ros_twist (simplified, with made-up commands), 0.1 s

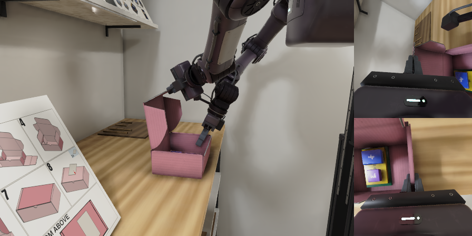R 389 -154 843, 43 -3 -90, -8 -100 0, 9. L 487 -93 1042, 63 -69 -37, -48 3 -88, 2. Base. Camera 339 826 1137, 13 -97 -20, -99 -14 2

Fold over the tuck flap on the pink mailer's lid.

right_twist: {linear: {x: 0.000, y: 0.000, z: 0.000}, angular: {x: 0.00, y: 0.00, z: 0.00}}
right_gripper: {position: 0.000}
left_twist: {linear: {x: -0.009, y: 0.001, z: -0.053}, angular: {x: -0.01, y: -0.79, z: 0.02}}
left_gripper: {position: 0.000}
cmd_vel: {linear: {x: 0.000, y: 0.000}, angular: {z: 0.00}}
